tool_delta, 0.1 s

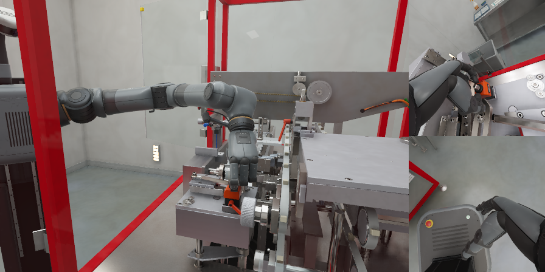R -760 875 682, 43 69 58, -3 65 -75, 96, tips 17 -13 122, 29 106 124, 6 107 125, -18 107 121. L 78 261 583, 0 100 1, -3 -1 100, 14, tips 17 -25 107, 26 -67 109, 6 -44 75, -13 -40 66. Camera 1356, 0 23 97, 100 -1 0

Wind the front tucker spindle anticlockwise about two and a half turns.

R500500500 L499499501500500500501t500501500i500500500m500500499r500501499
